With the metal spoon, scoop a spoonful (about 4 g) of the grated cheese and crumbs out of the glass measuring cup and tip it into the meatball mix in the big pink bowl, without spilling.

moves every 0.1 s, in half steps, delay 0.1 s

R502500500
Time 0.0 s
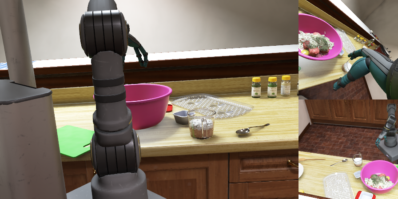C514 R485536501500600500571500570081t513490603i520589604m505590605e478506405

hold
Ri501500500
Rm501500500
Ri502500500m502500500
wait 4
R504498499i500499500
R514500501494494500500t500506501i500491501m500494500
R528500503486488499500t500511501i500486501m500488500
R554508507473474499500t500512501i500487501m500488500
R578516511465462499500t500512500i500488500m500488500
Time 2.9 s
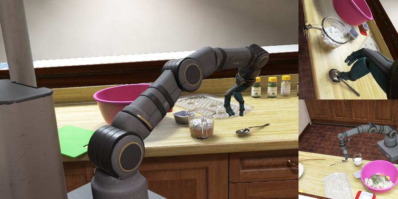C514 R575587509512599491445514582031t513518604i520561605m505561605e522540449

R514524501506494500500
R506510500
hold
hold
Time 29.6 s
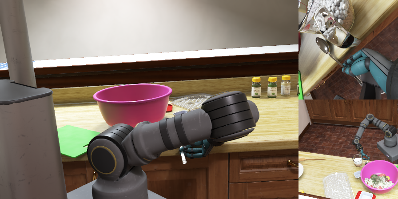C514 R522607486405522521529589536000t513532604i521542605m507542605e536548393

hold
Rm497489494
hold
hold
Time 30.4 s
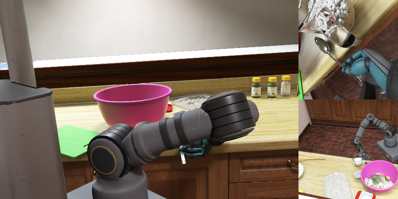C514 R522606486405522521529589536000t513532604i521542605m506542605e535547393

R479462501
R473450501500502502500
R468436502497506503500
R470424503494512507500
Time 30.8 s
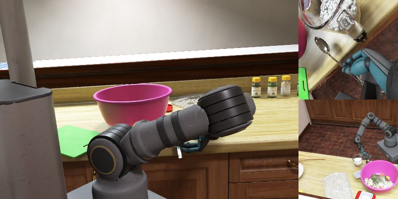C514 R518599486405522522529589536000t513532604i521542605m506542605e532542392

R478416507491520510500e469460482
R485414509488528514500e467460483
R493420511485532517500e467462485
R499428510483534516500e466462489
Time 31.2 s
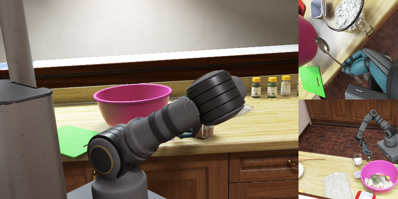C514 R514584487407518533528592526000t513532604i521542605m506542605e526535389

R505438512483536518500
R510444511483538518500
R510448511485538519500
R510450511483538518500
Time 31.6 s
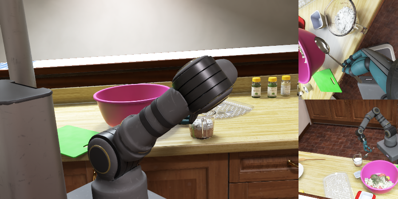C514 R515573490416513552522597510000t513532604i521542605m506542605e520528388

R510456511483538518500
R508462510483538518500
R506470510485538519500
R506476510483538518500
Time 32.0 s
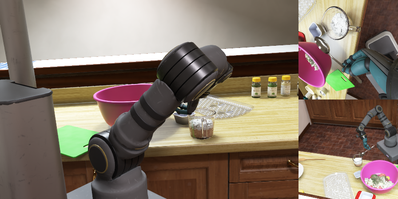C514 R517565492429511569511599496000t513532604i521542605m506542605e513522388

R506480510483538518500e468478502
R504480509483536516500e468478502
R504482509485534517500t504524489i495488494
R504482509486532515500
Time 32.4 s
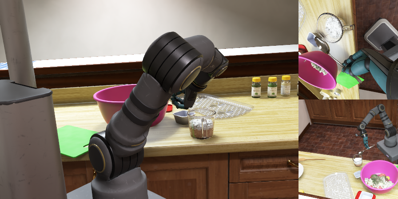C514 R518562494445512583498599484000t513532604i521542605m506542605e508518388

R502486507489524512500
R503490505492516506500
R501496502497508503500
hold
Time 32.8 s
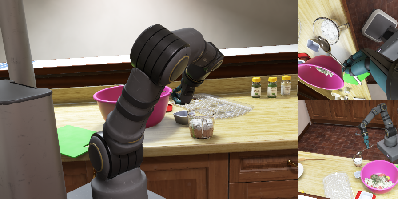C514 R519559496457515589489597479000t513532604i520543605m506542605e504516389

hold
hold
R507496504495500511500
R513494505488500524500
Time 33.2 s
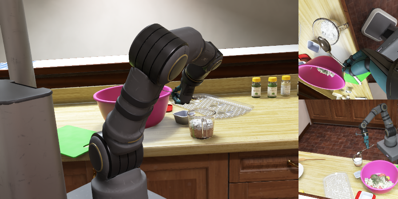C514 R519559496457514589487597478000t513532604i520543605m506542605e504516390

R524490510478500540500e539504549
R530488514470500552500e558514558
R535486517468500560500e573528562
R535488517468500562500e578540561
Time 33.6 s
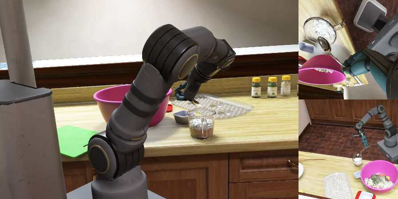C514 R523557498453515587460584464000t513532604i520543605m506542605e513518399

R537496518466500560500e578552559
R537506518466500560500
R534520519468500554500
R531532518472500547500
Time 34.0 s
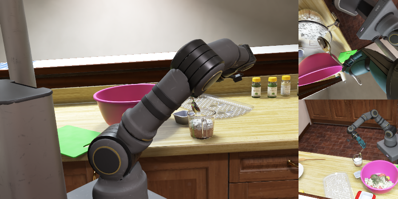C514 R529558501447514584434556449000t513532604i520543605m506542605e527528410

R521540516480500530500
R514540510490500516500
R507536504500500498500
R506530501510500486500
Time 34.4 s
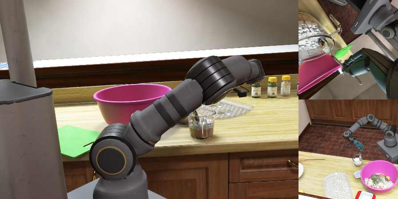C514 R532565503445515582428542444000t513532604i520542605m506542605e532535415

R509520504514500479500
R513514507514500479500
R521506514510500484500
R525504517507500487500
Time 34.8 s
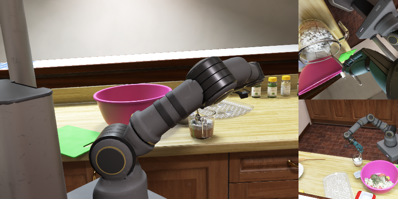C514 R534568504447515583434554448000t513532604i520543605m506541605e532535414

R519500513508500485500
R507500504511500480500
R493496494517502475500
R484496488519500472500
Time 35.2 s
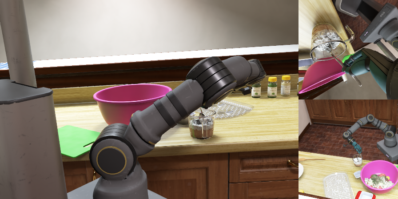C514 R537568506448515584440564452000t514532604i520543605m506541605e531533414

R479498486520500470500
R479502486518500469500t502524489
R477504486518500469500
R479506484518500469500
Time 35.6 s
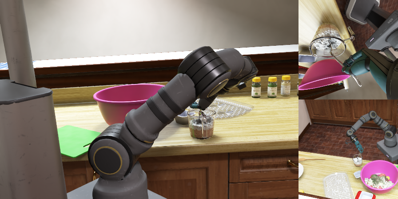C514 R533568503451514586454579461000t514532604i520543605m506541605e526527406

R479508484518500471500
R479510484518500471500
R479512486518500471500
R479512486518500469500
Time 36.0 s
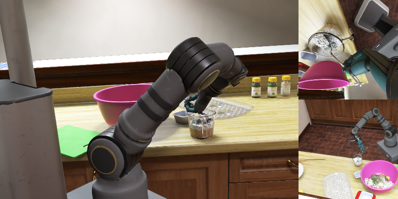C514 R529570501454513588469590470000t514532604i520543605m506541605e519522400

R481514487520500470500
R481514487520500468500
R483514487520500468500
R484514490520500468500
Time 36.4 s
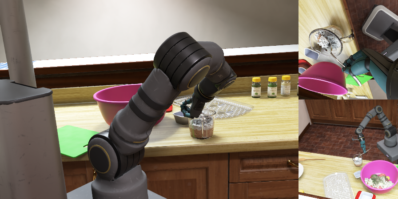C514 R525573499456511589488598482000t514532604i520543605m506541605e513520393

R486512490520500468500
R489512493520500468500
R491512494520500468500
R491510494520500468500
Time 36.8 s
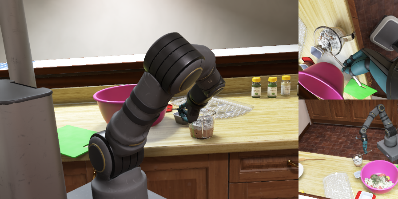C514 R523575497458508590507600495000t514532604i520543605m506541605e510520386

R491506494520500468500t501524489i497488495
R491498494518500469500
R495492497517500473500
R499486498513500481500
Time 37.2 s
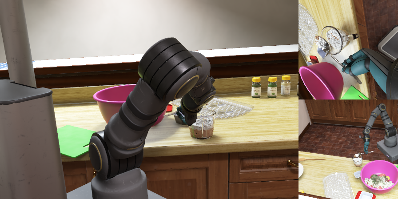C514 R521575496459505591526596506000t513532604i523541605m506542605e507522381

Ri494491496
R500494500503500495500
hold
Ri497487494
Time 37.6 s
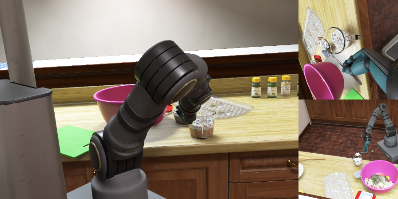C514 R521574496459504591531594510000t513533604i519544606m506542605e506522379

hold
hold
Rt501523489i501484493
hold
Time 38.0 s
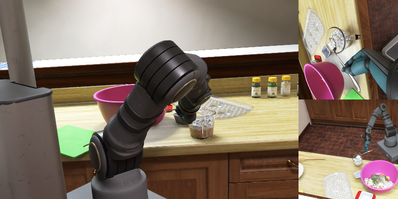C514 R521574496459504591531595510000t514533604i515544606m506540604e506522379

hold
hold
Rt499523489i498486494m498491495
hold
